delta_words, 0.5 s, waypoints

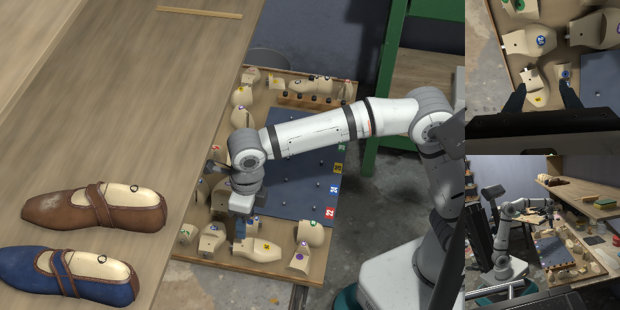R 34 1211 1027, 1 100 0, 29 0 96, 58. Base. Camera 1293, 0 70 72, 100 0 0

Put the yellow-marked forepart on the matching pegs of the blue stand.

R left 20 down 15 near 25 ccw 13 B500500500
